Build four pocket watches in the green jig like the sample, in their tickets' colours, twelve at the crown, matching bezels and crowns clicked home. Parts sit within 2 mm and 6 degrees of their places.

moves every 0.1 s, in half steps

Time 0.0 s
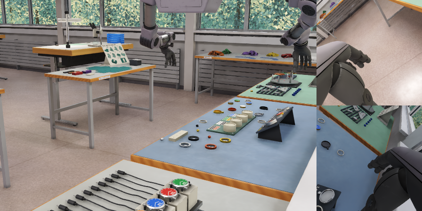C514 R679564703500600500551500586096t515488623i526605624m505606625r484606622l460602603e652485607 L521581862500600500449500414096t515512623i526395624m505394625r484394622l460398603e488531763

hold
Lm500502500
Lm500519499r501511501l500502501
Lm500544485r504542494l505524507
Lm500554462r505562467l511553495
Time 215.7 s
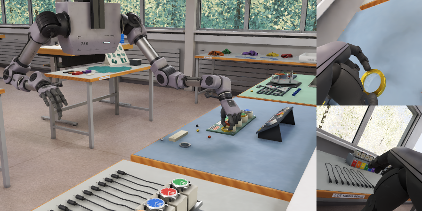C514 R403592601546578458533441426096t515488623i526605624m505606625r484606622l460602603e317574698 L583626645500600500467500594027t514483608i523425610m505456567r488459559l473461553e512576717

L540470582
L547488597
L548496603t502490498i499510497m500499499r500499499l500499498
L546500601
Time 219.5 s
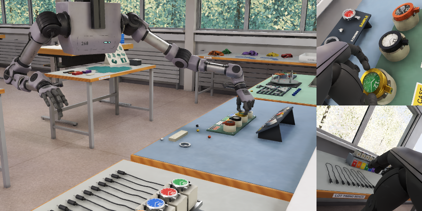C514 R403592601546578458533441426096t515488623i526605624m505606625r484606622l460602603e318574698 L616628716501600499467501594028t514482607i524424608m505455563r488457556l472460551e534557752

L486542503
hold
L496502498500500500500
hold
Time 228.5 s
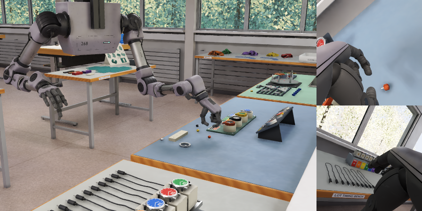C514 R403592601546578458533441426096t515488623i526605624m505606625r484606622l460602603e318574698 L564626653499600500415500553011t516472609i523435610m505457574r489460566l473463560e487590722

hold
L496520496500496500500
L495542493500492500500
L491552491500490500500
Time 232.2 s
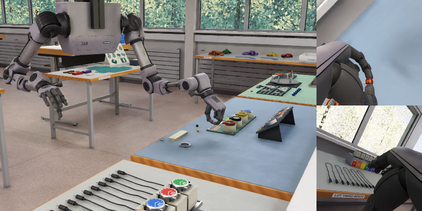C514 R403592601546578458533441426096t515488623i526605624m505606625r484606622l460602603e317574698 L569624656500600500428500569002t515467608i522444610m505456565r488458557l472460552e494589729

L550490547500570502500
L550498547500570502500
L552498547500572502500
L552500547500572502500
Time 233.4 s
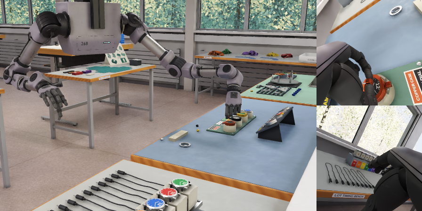C514 R403592601546578458533441426096t515488623i526605624m505606625r484606622l460602603e318574698 L590623675500600500521500598002t515467608i522444610m505456565r488458558l472461553e527567736

hold
L494502503
L487502507502498500500
L479500514
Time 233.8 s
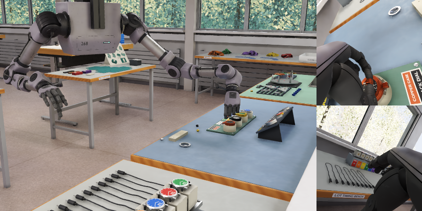C514 R403592601546578458533441426096t515488623i526605624m505606625r484606622l460602603e318574698 L588623676500600501521499598002t515467608i522444610m505456565r488458558l472461553e526568738

L470502519500498500500
L466512521
L464524519500498500500
L475528514
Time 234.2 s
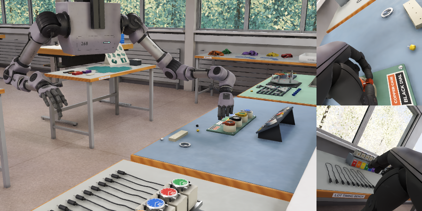C514 R403592601546578458533441426096t515488623i526605624m505606625r484606622l460602603e317574698 L580626680500600501519499598002t515467608i522444610m505456565r488458558l472461553e522572748

L485528509500498502500
L494522503
L498516502
L500512500
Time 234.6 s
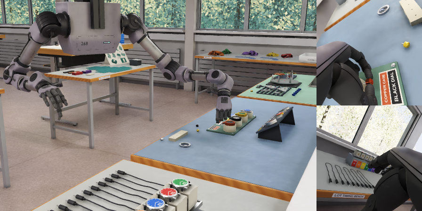C514 R403592601546578458533441426096t515488623i526605624m505606625r484606622l460602603e318574698 L579630681500600501518500598002t515467608i522444610m505456565r488458558l472461553e520573749

L500506500
hold
L500500500
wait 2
L504500496
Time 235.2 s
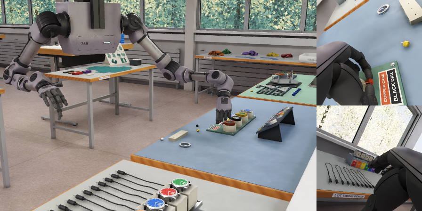C514 R403592601546578458533441426096t515488623i526605624m505606625r484606622l460602603e318574698 L579631681500600501519500598002t515467608i522444610m505456565r488458558l472461553e520574749

L509500495498498498500
L509500495
L506500499
L504498498
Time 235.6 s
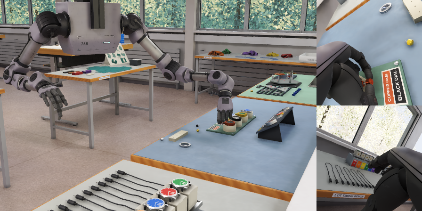C514 R403592601546578458533441426096t515488623i526605624m505606625r484606622l460602603e318574698 L581631680501600500518500598002t515467608i522444610m505456565r488458558l472461553e520573747

L504496500
L502498500
L500502500
L500504498
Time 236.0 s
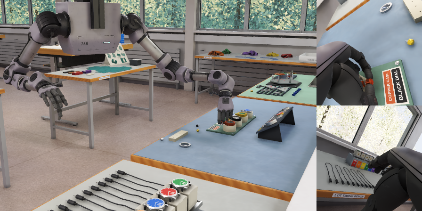C514 R403592601546578458533441426096t515488623i526605624m505606625r484606622l460602603e318574698 L581631680501600500518500598002t515467609i522444610m505456565r488458558l472461553e521573747

L500504496
L502500496
L504498498
L504498500
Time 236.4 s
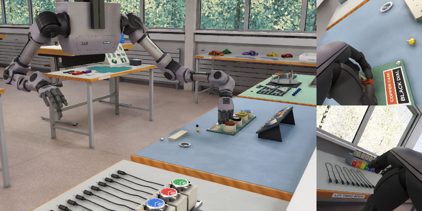C514 R403592601546578458533441426096t515488623i526605624m505606625r484606622l460602603e318574698 L582631680501600500518500598002t515467609i522444609m505456565r488458558l472461553e521573746

hold
hold
L502500500
L504500498
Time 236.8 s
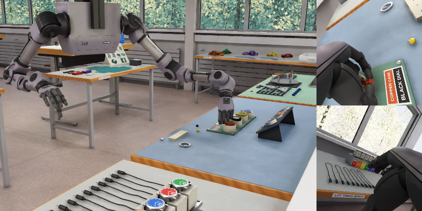C514 R403592601546578458533441426096t515488623i526605624m505606625r484606622l460602603e318574698 L582631680501600500518500598002t515467609i522444609m505456565r488458558l472461553e521573746

hold
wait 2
Lt501498499i500502499
Lt500501500i500501500
Li500499500
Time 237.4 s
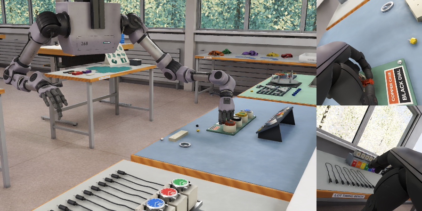C514 R403592601546578458533441426096t515488623i526605624m505606625r484606622l460602603e318574698 L582631680501600500518500598002t515467609i522444610m505456565r488458558l472461553e521573745

hold
Lt500501500i500499500
Li500498500
Lt500505500i500495500
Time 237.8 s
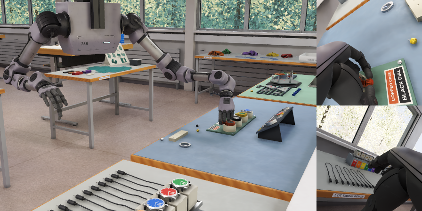C514 R403592601546578458533441426096t515488623i526605624m505606625r484606622l460602603e318574698 L582631680501600500518500598005t515469609i522442610m505456565r488458558l472461553e521573745

Lt500504500m500500501r500500501l500500501
Lt500501500i500496500m500501505r500501504l500501503
Lm500500506r500501505l500501504
L498500502m500500506r500501505l500501504
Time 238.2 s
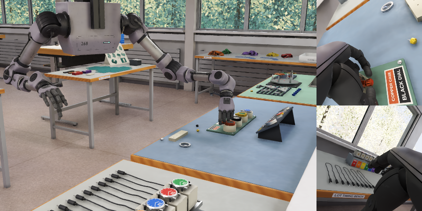C514 R403592601546578458533441426096t515488623i526605624m505606625r484606622l460602603e318574698 L582631680501600500518500598010t515471609i522437610m505456570r489459562l473461556e521573745

L489500507t500499500m500500504r500501504l500501503
L483500512l500501502
L480500518
L488498521l500500501
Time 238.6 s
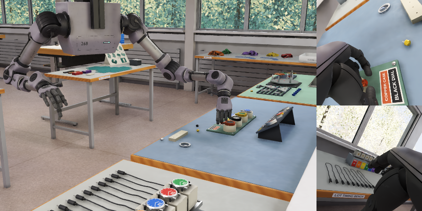C514 R403592601546578458533441426096t515488623i526605624m505606625r484606622l460602603e318574698 L580631682501600500518500598009t515471609i522437610m505456574r489460566l473462559e520574751

L502498522
L511498515
L511500507
L510502499
